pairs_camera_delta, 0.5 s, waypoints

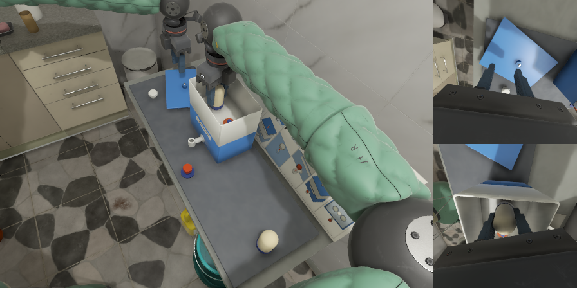R 2 -130 726, -5 57 82, 70 -57 44, 38. L -125 -264 876, -5 56 82, 48 74 -47, 42. Camera 664, 5 -57 -82

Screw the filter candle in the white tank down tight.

R: position x=+0 y=+2 z=+1 rotation rx=+0.2 ry=-2.9 rz=-4.2 grip=-37 | L: position x=+0 y=+0 z=+0 rotation rx=-0.1 ry=+0.0 rz=+0.0
